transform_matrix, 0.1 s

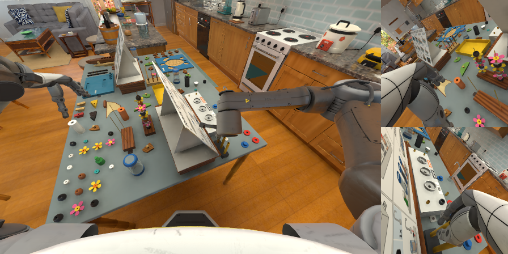R 502 -143 92, 0 0 -100, 94 -35 0, 6, tips 17 39 135, 25 62 135, 6 61 136, -11 44 71. L 514 437 282, 0 0 -100, -100 0 0, 104, tips 9 10 133, 25 -112 135, 7 -113 135, -11 -113 131. Base. Head 0 50. Camera 132 1 601, 64 0 -77, 0 -100 0
right matrix: 0.349 0.937 -0.001 0.502 0.937 -0.349 0.001 -0.143 0.001 -0.001 -1.000 0.092; gripper: 0.006; thumb: 0.017 0.039 0.135; index: 0.025 0.062 0.135; middle: 0.006 0.061 0.136; ring: -0.011 0.044 0.071
left matrix: 0.000 -1.000 -0.003 0.514 -1.000 0.000 -0.002 0.437 0.002 0.003 -1.000 0.282; gripper: 0.104; thumb: 0.009 0.010 0.133; index: 0.025 -0.112 0.135; middle: 0.007 -0.113 0.135; ring: -0.011 -0.113 0.131
base: 0.000 0.000 0.000
head: -0.001 0.874

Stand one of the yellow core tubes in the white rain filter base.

right matrix: 0.349 0.937 -0.001 0.503 0.937 -0.349 0.001 -0.143 0.001 -0.001 -1.000 0.104; thumb: 0.017 0.038 0.134; index: 0.025 0.057 0.135; ring: -0.011 0.044 0.072
left matrix: 0.000 -1.000 -0.002 0.514 -1.000 0.000 -0.001 0.437 0.001 0.002 -1.000 0.282
